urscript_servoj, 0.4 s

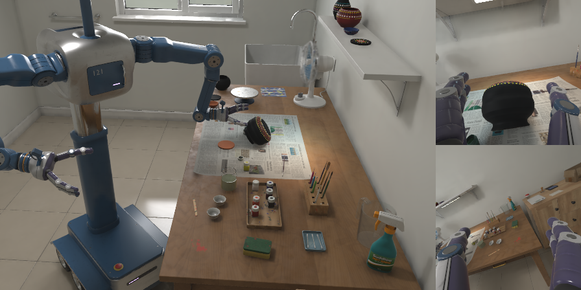R joints 144 71 105 51 -41 -33, 582 -312 363, 67 72 -14, 63 -67 -39, 126, tips 0 -75 146, 12 74 147, -12 74 147. L joints 81 63 100 -20 108 82, 338 650 169, 73 68 2, 67 -71 -21, 126, tips 0 75 145, 12 -74 147, -12 -74 147. Torso joints 831. Camera 1599 -668 1028, -65 58 -50, 66 75 1
servoj([2.5158, 1.2352, 1.8250, 0.8987, -0.7225, -0.5713]) # right
rq_move(0) # right
set_thumb([0.000, -0.075, 0.146]) # right
set_index([0.012, 0.074, 0.147]) # right
set_middle([-0.012, 0.074, 0.147]) # right
servoj([1.4067, 1.0920, 1.7387, -0.3442, 1.8815, 1.4288]) # left
rq_move(0) # left
set_thumb([0.000, 0.075, 0.145]) # left
set_index([0.012, -0.074, 0.147]) # left
set_middle([-0.012, -0.074, 0.147]) # left
set_torso([0.831])

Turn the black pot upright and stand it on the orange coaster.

servoj([2.5163, 1.2372, 1.8254, 0.8980, -0.7204, -0.5715]) # right
servoj([1.3416, 1.0380, 1.8105, -0.2419, 1.7420, 1.5670]) # left
